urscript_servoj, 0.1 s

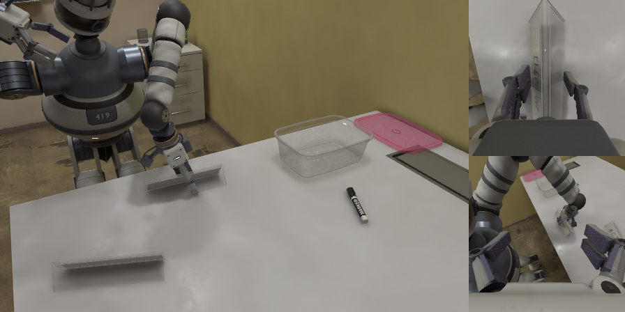R joints 145 65 120 128 -44 -67 -162, 250 -78 371, 23 79 -57, 93 -36 -12, 120. L joints 155 -2 25 97 -43 -56 137, 427 162 21, -4 33 -94, 100 -4 -6, 61. Torso joints 375. Camera 1282 -108 625, -78 37 -51, 43 90 0
servoj([2.5377, 1.1286, 2.0992, 2.2301, -0.7652, -1.1775, -2.8248]) # right
rq_move(0) # right
servoj([2.7010, -0.0264, 0.4348, 1.6898, -0.7496, -0.9764, 2.3939]) # left
rq_move(124) # left
set_torso([0.375])

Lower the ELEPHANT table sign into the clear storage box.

servoj([2.5392, 1.1201, 2.0912, 2.2296, -0.7733, -1.1719, -2.8071]) # right
servoj([2.7068, -0.0199, 0.4407, 1.6824, -0.7369, -1.0028, 2.3781]) # left
rq_move(147) # left
